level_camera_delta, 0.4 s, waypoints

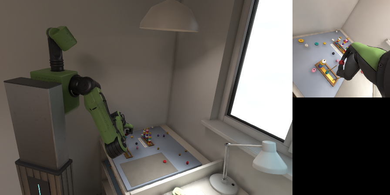R -97 704 1116, 2 100 2, 69 -3 73, 5, tips 18 32 106, 18 61 108, 6 43 67, -10 41 60. Base. Camera 1624, 2 33 94, 100 -7 0

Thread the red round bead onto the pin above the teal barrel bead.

R497515502501489498497t500501499i501496498m500500500r500500500 B500500500
